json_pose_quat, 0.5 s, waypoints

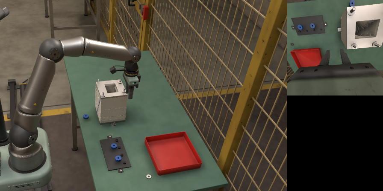R 540 138 226, 0 0 -100, 0 100 0, 34. Base. Camera 104 -1162 1281, 29 74 -61, 95 -30 10
{"arm": {"position": [0.540, 0.138, 0.226], "rotation": [0.000, 0.000, 1.000, 0.002], "gripper": 0.034}, "base": [0.000, 0.000, 0.000]}

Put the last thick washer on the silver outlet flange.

{"arm": {"position": [0.549, -0.045, 0.150]}}
